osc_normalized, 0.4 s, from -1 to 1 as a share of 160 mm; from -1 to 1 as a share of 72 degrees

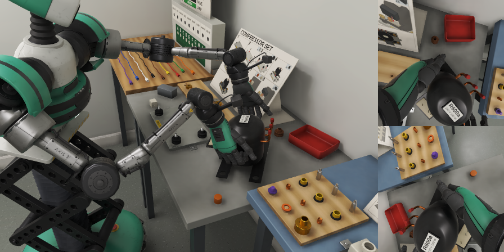R 640 10 912, 58 64 -51, 10 -67 -73, 0, tips 65 96 80, 24 81 104, 6 78 109, -13 75 106, -31 68 91. L 658 119 921, 11 -78 -61, -38 -60 70, 0, tips 64 -96 80, 23 -80 104, 3 -86 115, -11 -66 98, -31 -69 91. Base. Camera 600 -788 1485, -14 83 -55, 99 16 -1

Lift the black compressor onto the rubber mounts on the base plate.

[0.000, 0.000, 0.000, 0.000, 0.000, 0.000, 1.00, 0.000, 0.000, 0.000, 0.000, 0.000, 0.000, -0.004, 0.021, 0.011, -0.002, 0.011, 0.006, 0.000, 0.000, 0.000, 0.000, 0.000, 0.000, 0.000, 0.000, 0.000, 1.00, 0.000, 0.000, 0.000, 0.000, 0.000, 0.000, 0.004, -0.009, -0.007, -0.007, -0.058, 0.029, 0.000, 0.000, 0.000, 0.000, 0.000, 0.000]
